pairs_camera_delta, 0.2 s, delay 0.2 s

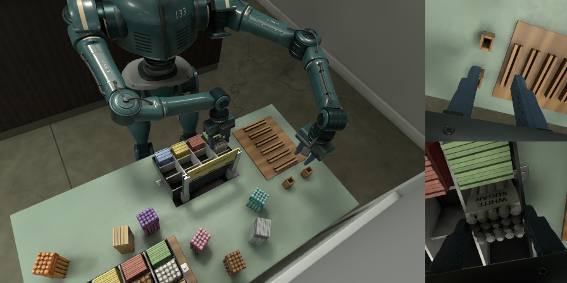R 26 5 1020, 2 70 71, 85 -38 36, 60. L 309 53 899, -11 54 83, -56 -73 40, 37. Base. Camera 957, 10 -54 -83

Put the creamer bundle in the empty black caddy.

R: position x=+2 y=-42 z=-40 rotation rx=+0.1 ry=+0.0 rz=+0.0 | L: position x=-74 y=+61 z=-9 rotation rx=+1.4 ry=-6.4 rz=-9.9 grip=+39 | base forward=+0 left=+0 turn_left=+0.0
